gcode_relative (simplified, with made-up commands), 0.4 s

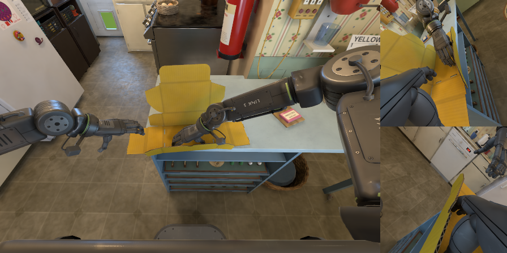R 444 4 813, 0 0 -100, -12 99 0, 81, tips 13 -20 97, 18 99 98, 3 100 99, -11 100 96, -24 97 79. L 413 229 897, 0 0 -100, -49 87 0, 81, tips 13 31 89, 18 -110 90, 4 -111 91, -10 -111 88, -26 -105 70. Base. Head 0 52. Camera 148 2 1343, 60 0 -80, 0 -100 0

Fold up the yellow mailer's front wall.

T1 G91 G1 X-9.6 Y1.4 Z0.0 A-0.2 B0.1 C-3.0 S80.6
T2 G91 G1 X0.2 Y0.2 Z-0.3
